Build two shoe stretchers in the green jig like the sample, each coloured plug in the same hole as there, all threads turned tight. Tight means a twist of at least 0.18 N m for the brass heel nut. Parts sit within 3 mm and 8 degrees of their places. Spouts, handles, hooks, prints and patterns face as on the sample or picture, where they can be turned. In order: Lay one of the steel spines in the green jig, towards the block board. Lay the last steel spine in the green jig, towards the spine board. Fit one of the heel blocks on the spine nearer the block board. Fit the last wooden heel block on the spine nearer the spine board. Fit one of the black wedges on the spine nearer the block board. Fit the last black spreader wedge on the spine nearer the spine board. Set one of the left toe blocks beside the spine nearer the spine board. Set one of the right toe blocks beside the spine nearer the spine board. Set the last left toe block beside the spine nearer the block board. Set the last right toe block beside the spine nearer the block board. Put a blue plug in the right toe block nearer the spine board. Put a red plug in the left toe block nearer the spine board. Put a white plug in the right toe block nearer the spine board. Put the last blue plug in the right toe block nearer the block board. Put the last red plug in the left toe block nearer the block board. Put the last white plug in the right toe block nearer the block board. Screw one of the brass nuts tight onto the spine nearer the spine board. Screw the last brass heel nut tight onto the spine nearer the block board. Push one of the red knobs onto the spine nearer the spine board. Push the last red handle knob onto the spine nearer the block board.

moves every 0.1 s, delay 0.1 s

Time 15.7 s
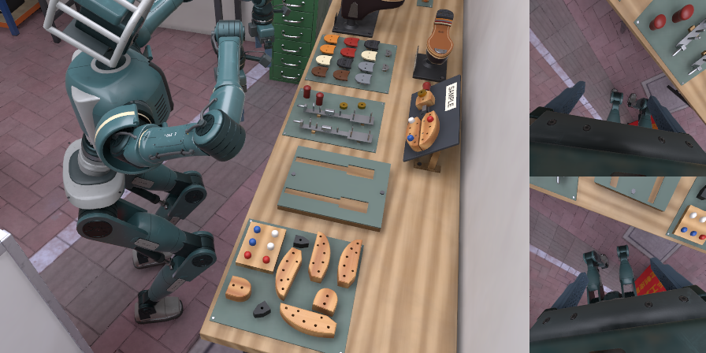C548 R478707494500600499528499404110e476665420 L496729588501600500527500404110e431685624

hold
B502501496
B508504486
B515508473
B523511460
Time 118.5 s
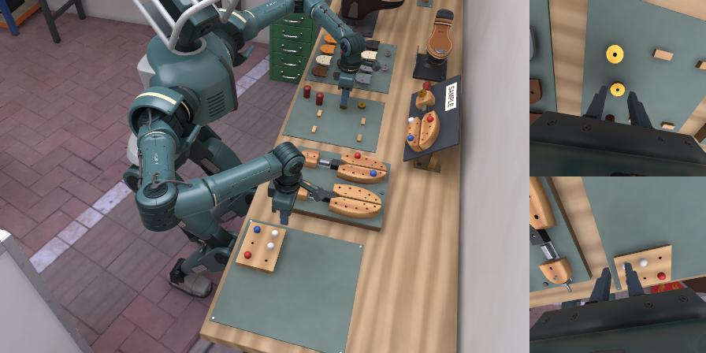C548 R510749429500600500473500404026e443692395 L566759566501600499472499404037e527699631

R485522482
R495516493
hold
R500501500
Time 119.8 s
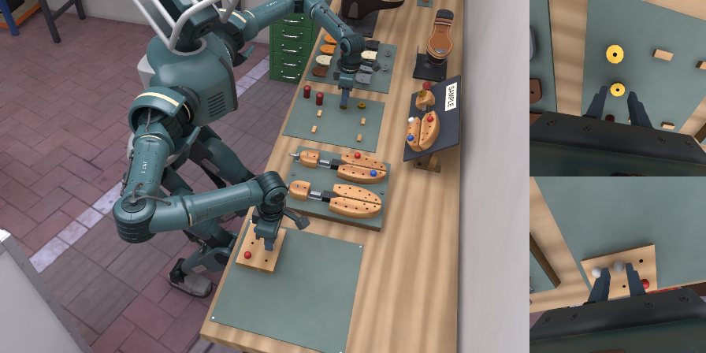C548 R503761420499600500473500404029e433698393 L566759566501600499472499404037e527699631

hold
R501501500
hold
hold
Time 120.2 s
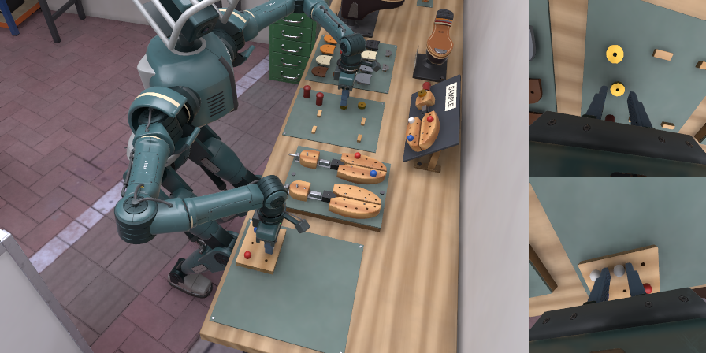C548 R503763420499600500473500404029e433698393 L566759566501600499472499404037e527699631

R499500500500500500471
hold
R500500500
hold
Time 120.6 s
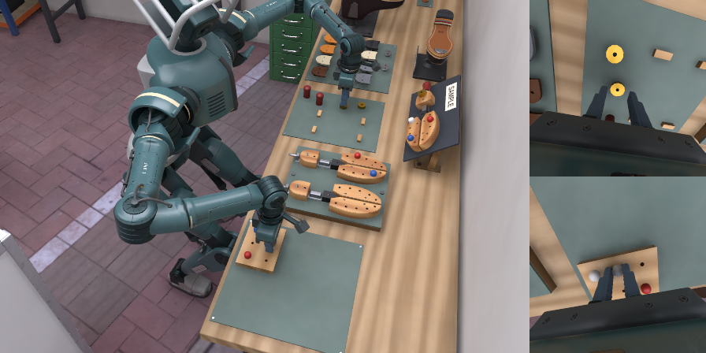C548 R502763420499600500473500404018e433699393 L566759566501600499472499404037e527699631

R501495501
R501487501
R506476507
R514465518e518484502
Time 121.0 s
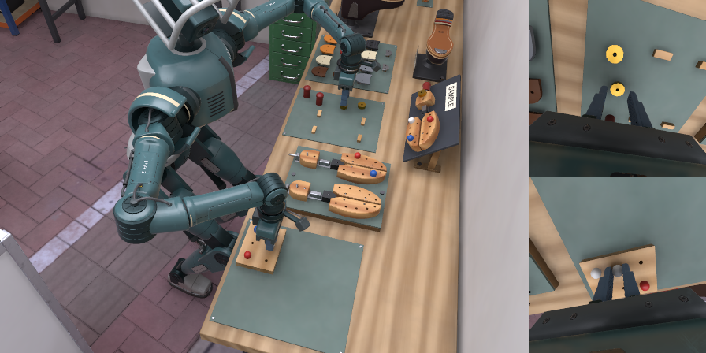C548 R503758421500600500473500404018e434697393 L566759566501600499472499404037e527699631

R525465529e536479505
R536474541e550478509
R543486548e559480515
R545493551e561484521
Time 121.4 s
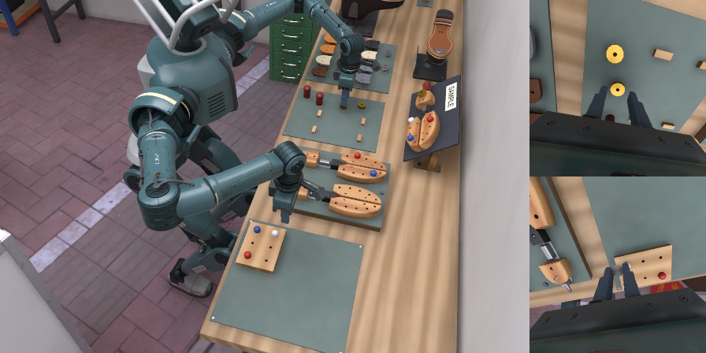C548 R515747434499600499473499404018e447690395 L566759566501600499472500404037e527699631

R545497551e559489526
R546499551e558491532
R545501551
R545502551
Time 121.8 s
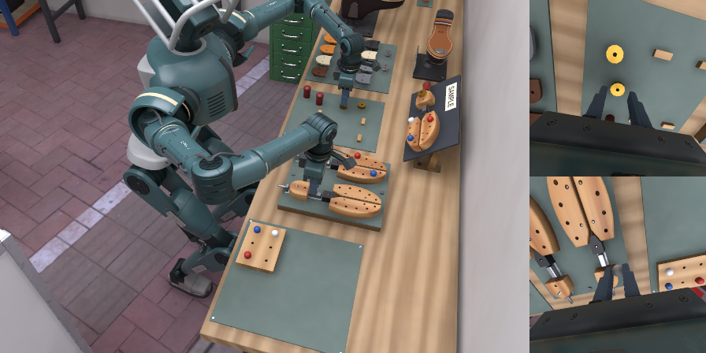C548 R536746459499600499473499404018e479684412 L566759566501600499472500404037e527699631

R545505550
R543509548
R535513539
R523514524
